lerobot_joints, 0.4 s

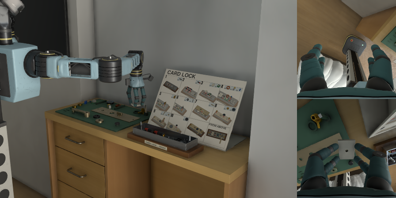R joints 87 79 -86 100 -91 89 -38, 451 -417 106, 2 0 -100, -51 -86 -1, 36, tips 19 -26 131, 19 27 131, -19 27 131, -19 -26 131. L joints 128 86 -95 134 -64 111 -14, 299 301 257, 0 0 -100, 39 -92 0, 112, tips 19 66 131, 19 -66 131, -19 -66 131, -19 66 131. Torso joints 653. Base. Camera -967 -1399 613, 81 52 -27, 54 -84 0
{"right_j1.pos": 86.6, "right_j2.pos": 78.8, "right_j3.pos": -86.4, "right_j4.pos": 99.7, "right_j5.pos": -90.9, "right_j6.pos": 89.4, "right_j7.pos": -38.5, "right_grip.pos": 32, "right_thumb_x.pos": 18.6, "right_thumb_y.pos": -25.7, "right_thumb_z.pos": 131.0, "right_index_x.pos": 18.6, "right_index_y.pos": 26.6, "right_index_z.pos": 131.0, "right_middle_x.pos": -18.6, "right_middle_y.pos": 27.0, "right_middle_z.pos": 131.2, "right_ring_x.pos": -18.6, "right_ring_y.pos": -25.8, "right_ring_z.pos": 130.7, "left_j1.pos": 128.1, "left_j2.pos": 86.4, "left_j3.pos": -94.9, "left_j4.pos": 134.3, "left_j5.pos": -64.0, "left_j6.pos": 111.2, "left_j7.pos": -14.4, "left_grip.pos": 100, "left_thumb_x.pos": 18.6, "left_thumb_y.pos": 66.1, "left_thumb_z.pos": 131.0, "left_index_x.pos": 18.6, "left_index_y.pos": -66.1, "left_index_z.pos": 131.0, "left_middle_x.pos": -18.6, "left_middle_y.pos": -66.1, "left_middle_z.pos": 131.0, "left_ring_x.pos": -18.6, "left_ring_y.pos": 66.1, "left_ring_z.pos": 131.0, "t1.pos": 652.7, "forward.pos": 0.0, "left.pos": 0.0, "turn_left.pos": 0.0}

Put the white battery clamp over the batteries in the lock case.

{"right_j1.pos": 84.5, "right_j2.pos": 98.8, "right_j3.pos": -85.6, "right_j4.pos": 102.9, "right_j5.pos": -89.6, "right_j6.pos": 88.2, "right_j7.pos": -68.1, "right_grip.pos": 19, "right_thumb_x.pos": 18.6, "right_thumb_y.pos": -23.7, "right_thumb_z.pos": 131.2, "right_index_x.pos": 18.6, "right_index_y.pos": 20.6, "right_index_z.pos": 129.7, "right_middle_x.pos": -18.6, "right_middle_y.pos": 22.6, "right_middle_z.pos": 130.4, "right_ring_x.pos": -18.6, "right_ring_y.pos": -21.3, "right_ring_z.pos": 129.6, "left_j1.pos": 128.1, "left_j2.pos": 86.3, "left_j3.pos": -94.9, "left_j4.pos": 134.2, "left_j5.pos": -64.1, "left_j6.pos": 111.2, "left_j7.pos": -14.4, "left_grip.pos": 100, "left_thumb_x.pos": 18.6, "left_thumb_y.pos": 66.1, "left_thumb_z.pos": 131.0, "left_index_x.pos": 18.6, "left_index_y.pos": -66.1, "left_index_z.pos": 131.0, "left_middle_x.pos": -18.6, "left_middle_y.pos": -66.1, "left_middle_z.pos": 131.0, "left_ring_x.pos": -18.6, "left_ring_y.pos": 66.1, "left_ring_z.pos": 131.0, "t1.pos": 652.4, "forward.pos": 0.0, "left.pos": 0.1, "turn_left.pos": 0.0}
